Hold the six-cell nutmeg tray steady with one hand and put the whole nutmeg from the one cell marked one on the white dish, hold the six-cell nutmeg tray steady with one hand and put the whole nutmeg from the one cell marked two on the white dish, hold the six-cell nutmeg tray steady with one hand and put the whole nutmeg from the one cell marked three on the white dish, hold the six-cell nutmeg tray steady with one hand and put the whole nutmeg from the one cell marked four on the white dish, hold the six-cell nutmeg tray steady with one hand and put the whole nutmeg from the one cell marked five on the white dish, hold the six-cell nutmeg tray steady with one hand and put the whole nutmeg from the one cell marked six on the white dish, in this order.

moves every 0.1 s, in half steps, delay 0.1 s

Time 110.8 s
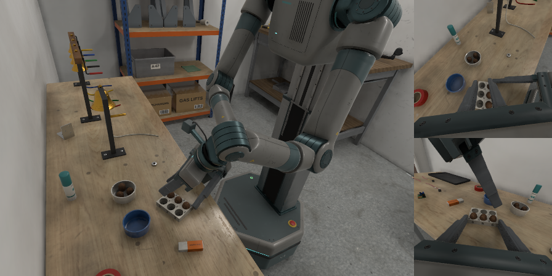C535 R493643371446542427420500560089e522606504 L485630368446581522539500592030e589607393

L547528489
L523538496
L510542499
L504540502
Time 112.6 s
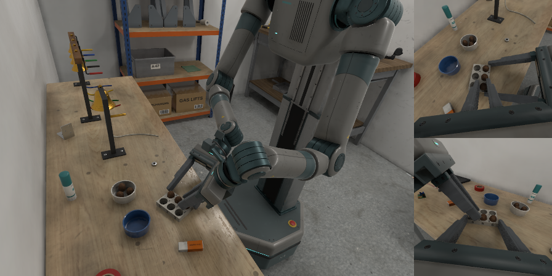C535 R493643371446542427420500560089e522606505 L495639366446582521537500593020e599611395

L448434512502506501500
L409450521501510503500
L383470527503512504500
L373480529502512505500
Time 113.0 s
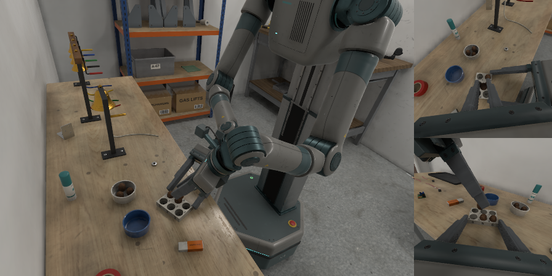C535 R493643371446542427420500560089e522606505 L488630367447581523539499592020e591607391

L385486526502512505500
L413488521
L444492515500506504500
hold
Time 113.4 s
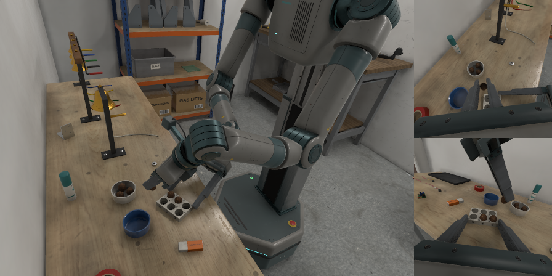C535 R493643371446542427420500560089e522606505 L469627371447580528546499589020e575601391

hold
hold
R501502503 L499498502
hold
L496498503
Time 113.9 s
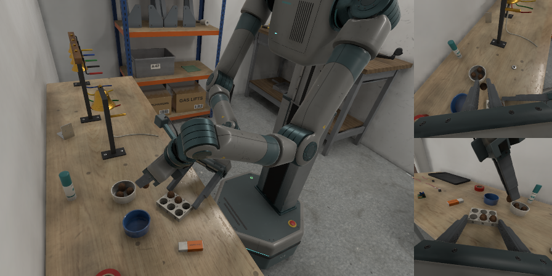C535 R493643371446542427420500560089e522606505 L466627371446579529547500588020e573600392

L486500504
L469502506
L444506511
L420510513
